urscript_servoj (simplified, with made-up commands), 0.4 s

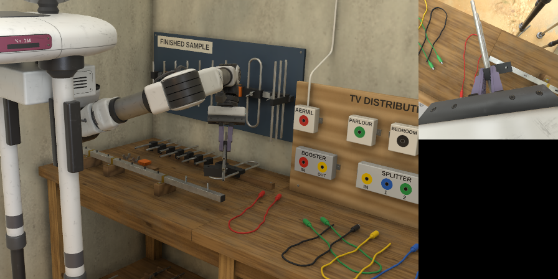R joints 79 111 -87 109 -74 110 -12, 598 -232 194, -32 -27 -91, -65 76 0, 11. Torso joints 649. Base. Camera -581 -1287 665, 70 66 -27, 69 -72 3
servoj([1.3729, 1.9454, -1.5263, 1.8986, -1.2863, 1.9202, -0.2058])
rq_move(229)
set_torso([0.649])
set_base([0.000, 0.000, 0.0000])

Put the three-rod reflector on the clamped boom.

servoj([1.4682, 1.9645, -1.5502, 1.8365, -1.0887, 1.9148, 0.2232])
rq_move(255)
